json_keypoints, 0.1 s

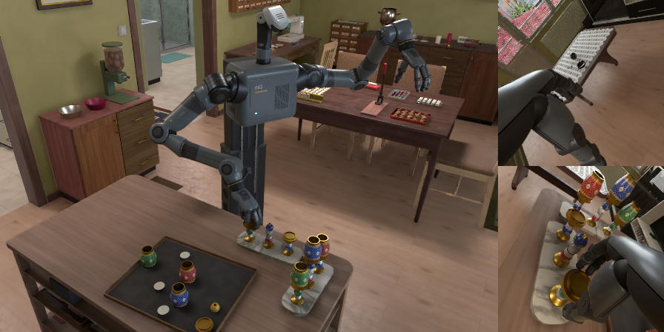R 396 -249 102, -1 1 -100, 99 16 -1, 58, tips 17 9 124, 27 84 125, 6 84 124, -13 40 66. L 422 462 555, 0 0 -100, -100 0 0, 96, tips 17 13 122, 29 -106 123, 6 -107 125, -18 -107 121. Camera 1441 -857 1020, -76 43 -49, 49 87 2
{"right": {"points": [397.2, -250.3, 222.2, 357.1, -255.8, 102.6, 434.6, -243.0, 101.8], "thumb": [17.0, 9.2, 123.7], "index": [26.9, 83.9, 124.9], "middle": [5.6, 84.5, 124.2], "ring": [-13.1, 40.3, 66.4]}, "left": {"points": [422.4, 462.4, 674.6, 364.4, 462.4, 554.6, 480.4, 462.4, 554.5], "thumb": [16.8, 12.6, 122.0], "index": [29.1, -106.0, 123.5], "middle": [5.6, -106.9, 124.6], "ring": [-18.0, -107.0, 121.0]}}

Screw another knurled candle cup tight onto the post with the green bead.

{"right": {"points": [398.3, -250.1, 222.1, 361.1, -254.8, 102.5, 432.7, -243.6, 101.7], "thumb": [17.0, 14.2, 123.7], "index": [26.9, 79.9, 124.9], "middle": [5.6, 79.5, 125.2], "ring": [-13.3, 40.3, 66.1]}, "left": {"points": [422.5, 462.2, 674.6, 364.5, 462.2, 554.6, 480.5, 462.1, 554.6]}}
